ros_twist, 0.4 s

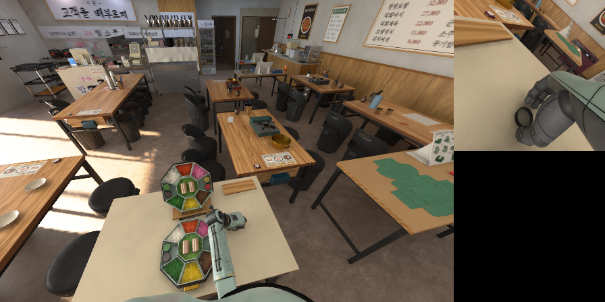R 451 268 827, 0 -1 -100, 89 -45 0, 52, tips 20 21 149, 31 92 150, 8 92 150, -14 49 80. Base. Head 38 40. Camera 97 52 1764, 60 47 -64, 61 -79 0

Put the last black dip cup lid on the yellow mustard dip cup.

twist: {linear: {x: -0.001, y: -0.001, z: -0.020}, angular: {x: 0.00, y: 0.00, z: 0.00}}
gripper: {position: 0.036}
thumb: {thumb_x: 0.000, thumb_y: 0.017, thumb_z: -0.002}
index: {index_x: 0.000, index_y: -0.012, index_z: -0.001}
middle: {middle_x: 0.000, middle_y: -0.011, middle_z: -0.002}
ring: {ring_x: 0.000, ring_y: 0.000, ring_z: -0.006}
cmd_vel: {linear: {x: 0.000, y: 0.000}, angular: {z: 0.000}}
head: {pan: 0.00, tilt: 0.00}
